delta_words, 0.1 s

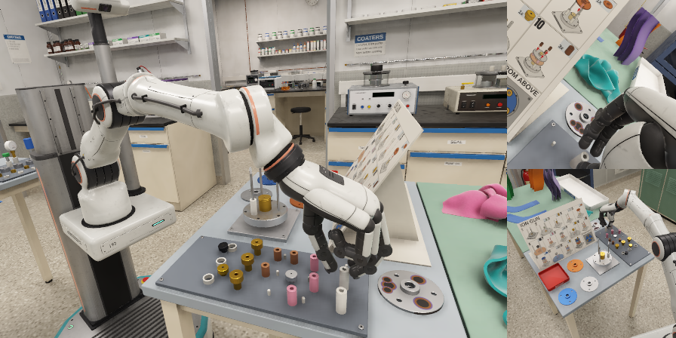R 127 318 408, 5 100 -1, 98 -5 -22, 16, tips 21 48 176, 34 85 178, 9 85 177, -14 57 94, -30 55 85. Base. Camera 373, -2 33 94, 100 7 0

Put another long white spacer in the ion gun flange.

R down 11 tipaway 0 close 1t501501500r500500500l500500500
